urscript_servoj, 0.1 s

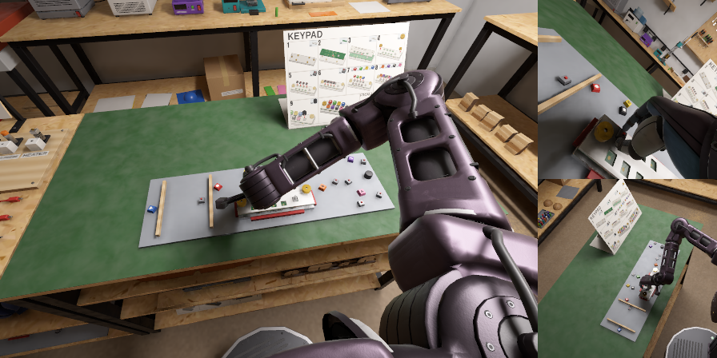R joints 91 42 -122 126 31 -78 116, 456 -132 46, 5 -1 -100, 97 -24 5, 5, tips 13 28 104, 13 54 105, 6 37 54, -9 35 49, -18 34 44. Torso joints 719. Base. Head -24 52. Camera 120 -33 553, 57 -25 -78, -40 -92 0
servoj([1.5939, 0.7264, -2.1330, 2.1997, 0.5496, -1.3611, 2.0195])
rq_move(238)
set_thumb([0.013, 0.028, 0.104])
set_index([0.013, 0.054, 0.105])
set_middle([0.006, 0.037, 0.054])
set_ring([-0.009, 0.035, 0.049])
set_little([-0.018, 0.034, 0.044])
set_torso([0.719])
set_base([0.000, 0.000, 0.0000])
set_head([-0.4124, 0.9004])

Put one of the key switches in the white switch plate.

servoj([1.6209, 0.7332, -2.1204, 2.2215, 0.5873, -1.3742, 2.0043])
rq_move(227)
set_thumb([0.013, 0.024, 0.105])
set_middle([0.005, 0.037, 0.055])
set_head([-0.4099, 0.9005])
